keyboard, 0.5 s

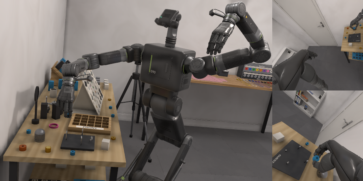R -258 540 1323, 0 100 0, 11 0 -99, 14, tips 15 30 124, 24 58 125, 6 59 125, -10 43 55, -22 41 51. L 382 139 1322, 0 100 0, 61 0 80, 96, tips 15 12 123, 21 -106 124, 4 -106 125, -13 -107 122, -28 -104 102. Base. Camera 690, 4 27 96, 99 -14 0

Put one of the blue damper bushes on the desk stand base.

R> d2 f54 s4 e3 x13 L> a1 w1
